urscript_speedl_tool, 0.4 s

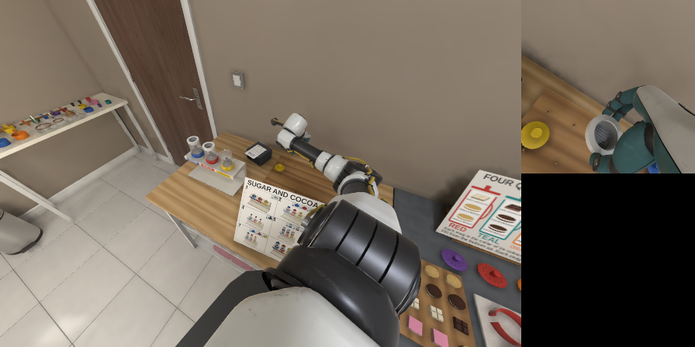R 176 559 694, 0 100 0, 52 0 85, 50, tips 15 16 125, 23 81 125, 6 81 125, -10 43 56, -22 42 51. Base. Head -49 47. Camera 757, 0 73 68, 100 0 0

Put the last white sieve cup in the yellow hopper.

speedl(in_tool([0.134, -0.109, -0.161, 0.00, 0.00, -0.06]), a=5)
rq_move(161)
set_thumb([0.000, -0.003, -0.002])
set_index([0.000, 0.000, 0.000])
set_middle([0.000, 0.000, 0.000])
set_ring([0.000, 0.000, 0.000])
set_little([0.000, 0.000, 0.000])
set_base([0.000, 0.000, 0.000])
set_head([0.00, 0.00])
